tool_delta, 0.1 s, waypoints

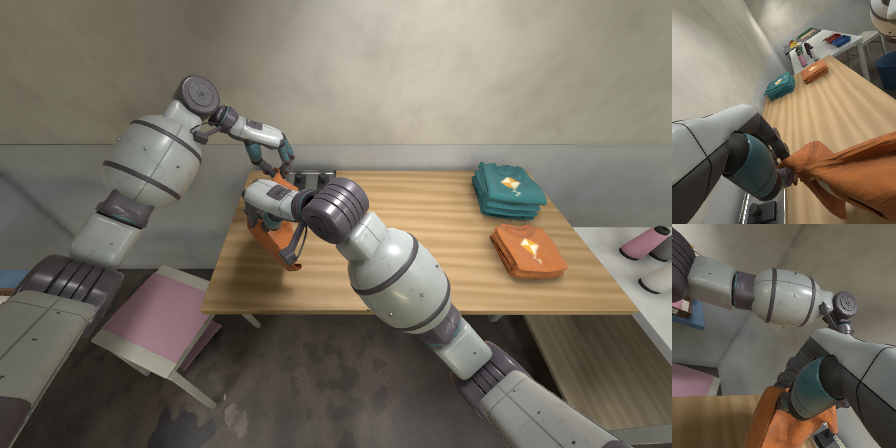R -173 442 406, -36 89 28, -70 -45 55, 0, tips 20 47 154, 31 65 156, 7 63 153. L -168 452 606, 12 99 3, -97 13 -21, 2, tips 23 -49 151, 31 -73 154, 6 -71 153. Base. Head 0 48. Camera 673, 0 74 67, 100 0 0

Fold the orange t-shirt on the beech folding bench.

R482512462503497505500t505530488i497478490m500494497 L490481445506498486498t502478491i499518493m500506497 B500500500 E498500
